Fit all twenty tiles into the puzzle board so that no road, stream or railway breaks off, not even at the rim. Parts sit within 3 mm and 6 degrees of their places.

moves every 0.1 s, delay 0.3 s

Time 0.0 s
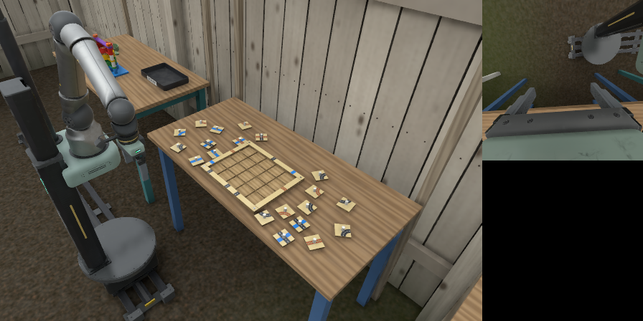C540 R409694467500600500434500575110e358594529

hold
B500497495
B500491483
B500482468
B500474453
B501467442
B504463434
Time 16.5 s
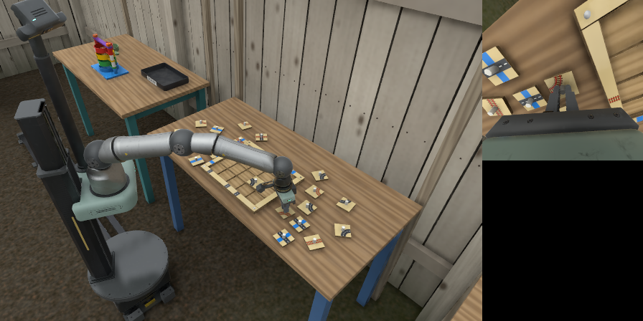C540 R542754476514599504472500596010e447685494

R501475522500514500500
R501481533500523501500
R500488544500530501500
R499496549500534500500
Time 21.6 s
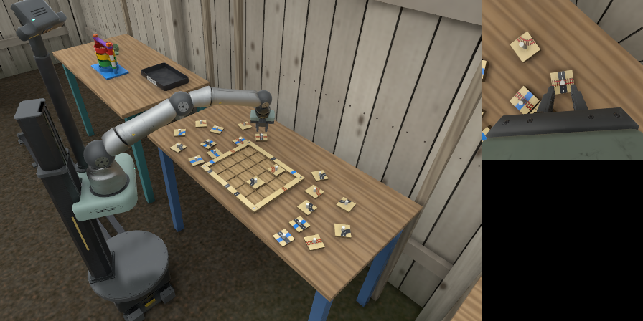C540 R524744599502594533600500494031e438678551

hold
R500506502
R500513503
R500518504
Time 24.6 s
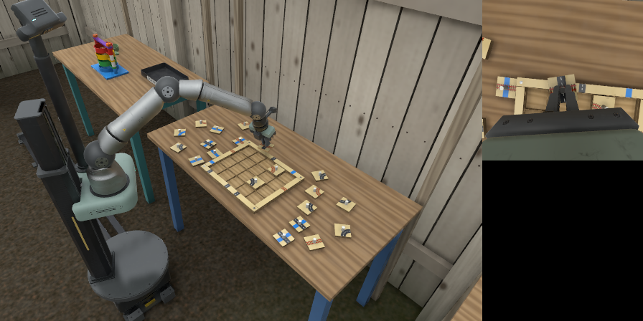C540 R528740562523594526575500434010e428656542

R500513493500503500500
R500510499
R500506501
hold
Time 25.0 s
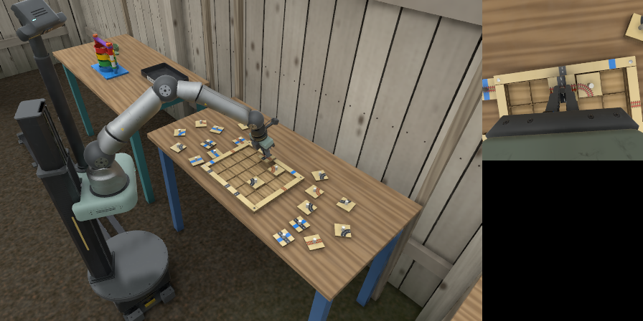C540 R528744549527594521561500421010e428655539

R500501500
hold
hold
R500503499
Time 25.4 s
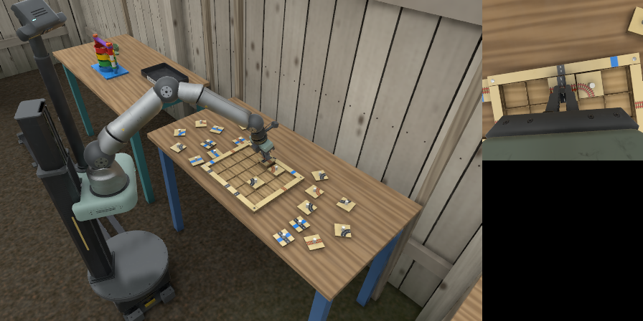C540 R528747548527594521560500420010e429656540

R501505498
R501507499
R500508500
R500507500
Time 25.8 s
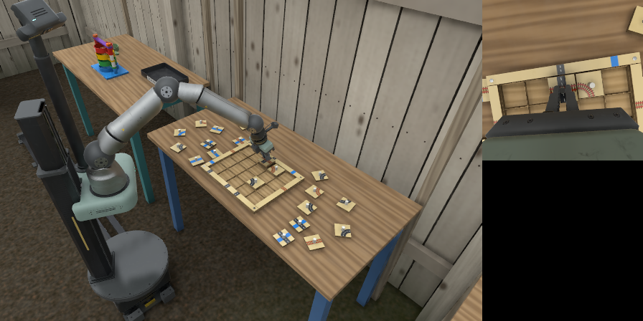C540 R528748548527594521560500420010e429656539

R500505499
R500503500
R500502500500500500520
hold
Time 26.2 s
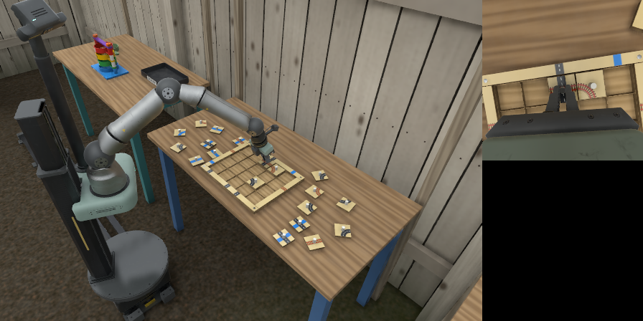C540 R528751548527594521560500420010e430657539

hold
hold
hold
hold
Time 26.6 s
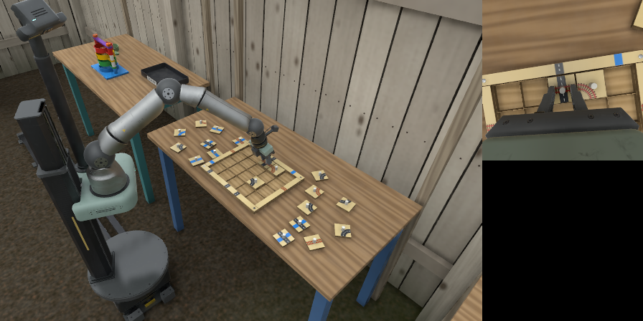C540 R528751548527594521560500420030e431657539

R500494500
R500487499
R502479496
R505475491500501499500
R512478477501504498500
R518484463501506497500
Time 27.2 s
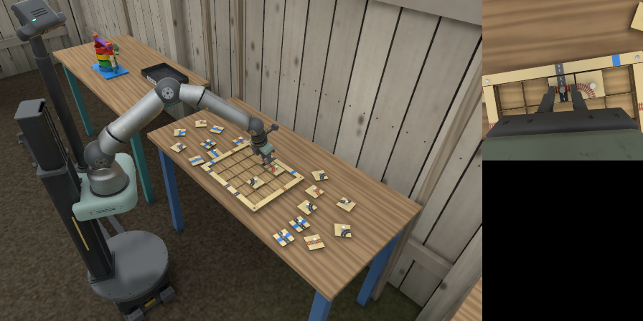C540 R528749547527594521560500420030e430656539

R524492451502508495500
R527497447502509494500
R529500443502509495500
R528500443502509495500
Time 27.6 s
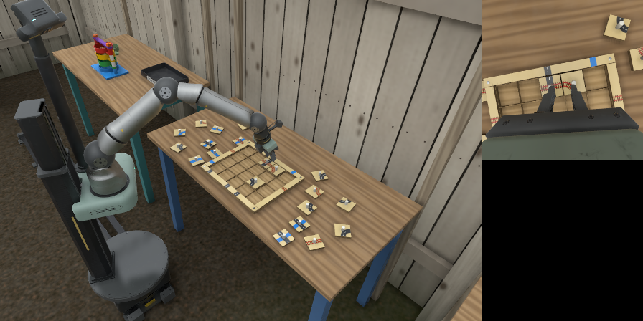C540 R533740538531593520556499417030e430655535

R528501443503509494500
R528502444503508494500
R527505446503508494500
R524508449503508494500
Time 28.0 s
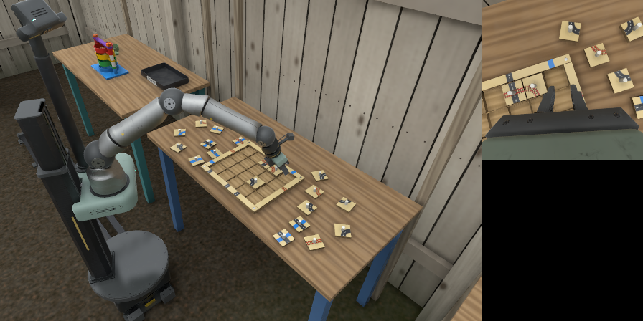C540 R545739513541590518544498410030e437661523

R519510459502507496500
R515510469502505497500
R509508483
R504505491500501498500
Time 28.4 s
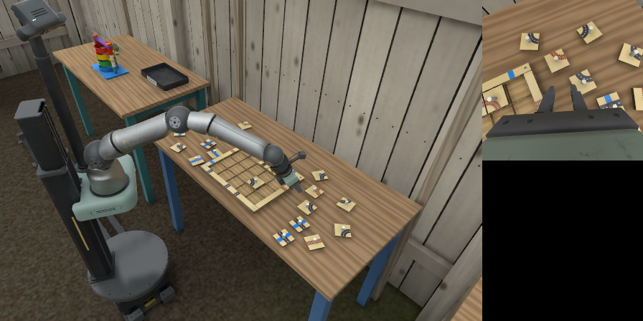C540 R557741490550585517533499406030e444672508

R502501498500501499500
hold
hold
hold
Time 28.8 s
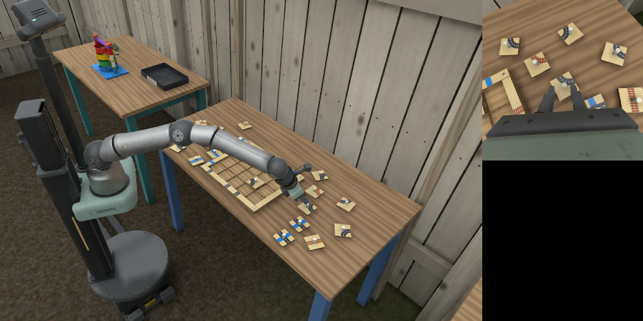C540 R561744481554583516528500404030e446679502

R504506501
R508513502
R509518501
R507517501
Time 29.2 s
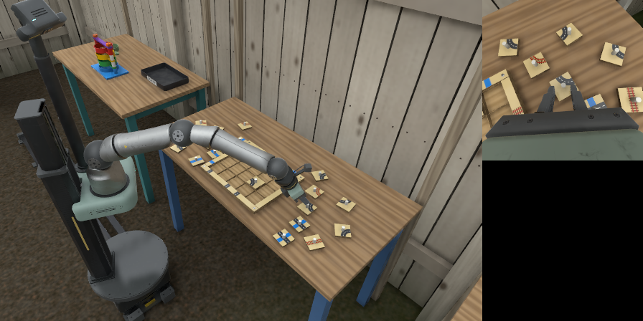C540 R561744480554583516528500404030e446679502

R504513501
R502508501
hold
hold
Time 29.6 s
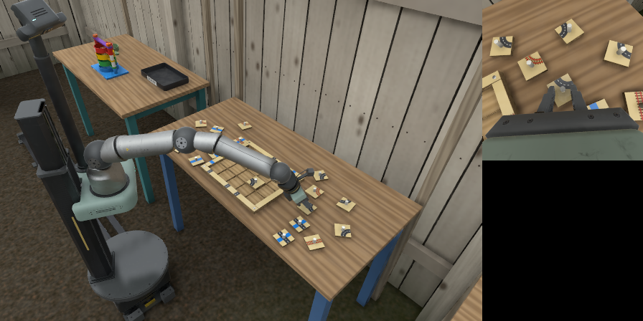C540 R565751481553583516528500404030e449687500

R500499500500500500470
R500500500
hold
hold
